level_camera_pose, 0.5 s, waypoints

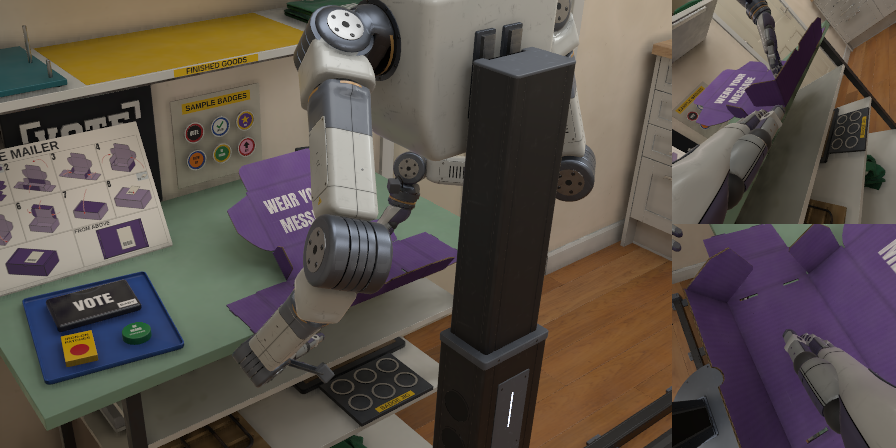R 131 903 1492, 33 83 -44, -87 45 21, 31, tips 55 104 74, 27 143 97, 6 157 97, -17 147 94, -40 122 86. L -82 948 1207, -4 93 36, -26 34 -90, 29, tips 56 -104 74, 27 -144 97, 4 -153 102, -18 -145 97, -40 -121 88. Base. Camera 1766, 0 47 88, 100 0 0
R533726623533583456413545521031t500500500i500500500m500500500r500500500l500500500 L479737552496593536474534410029t500500500i500500500m500500500r500500500l500500500 B500500500

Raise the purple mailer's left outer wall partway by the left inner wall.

R534728623539579453417553518016t501500500m493490512r496491510l500499500 L479738552496593536474534410029l499498497
